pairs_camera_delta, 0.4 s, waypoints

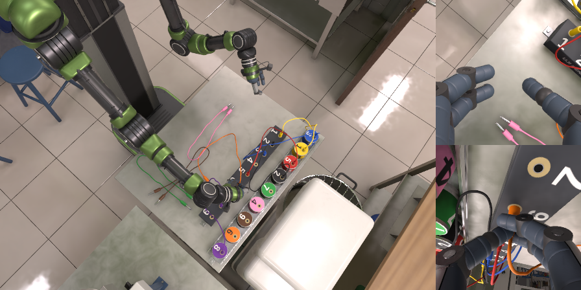R 91 169 1310, 31 -13 94, -93 -25 28, 0, tips 0 -3 142, 12 -3 143, -12 9 147. L 183 -250 1347, 40 40 82, -10 91 -40, 29, tips 0 24 145, 12 -23 147, -12 -22 146. Base. Camera 1369, 1 -33 -94

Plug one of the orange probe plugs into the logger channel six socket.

R: position x=-1 y=-1 z=-5 rotation rx=-0.4 ry=-0.6 rz=+0.1 thumb thumb_x=+0 thumb_y=+31 thumb_z=-25 index index_x=+0 index_y=-21 index_z=-15 middle middle_x=+0 middle_y=-34 middle_z=-22 | L: position x=+3 y=+3 z=+1 rotation rx=+0.1 ry=+0.1 rz=+0.1 grip=+1 thumb thumb_x=+0 thumb_y=+1 thumb_z=+0 index index_x=+0 index_y=+0 index_z=+0 middle middle_x=+0 middle_y=+0 middle_z=+0 | base forward=+0 left=+0 turn_left=+0.0
